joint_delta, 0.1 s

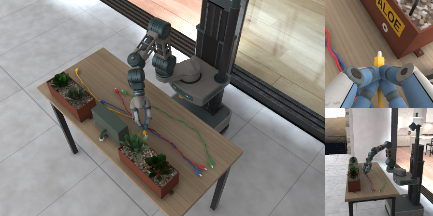R joints 27 -37 1 120 -33 22 103, 591 165 77, 38 57 -73, 42 -81 -41, 2, tips 0 -8 160, 11 0 160, 0 14 158, -12 0 159. Torso joints 363. Camera 1175 915 1415, -43 -45 -78, -72 70 -1

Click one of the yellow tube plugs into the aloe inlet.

R448481435557606469586498t500514492i483500491m500485492r517500491
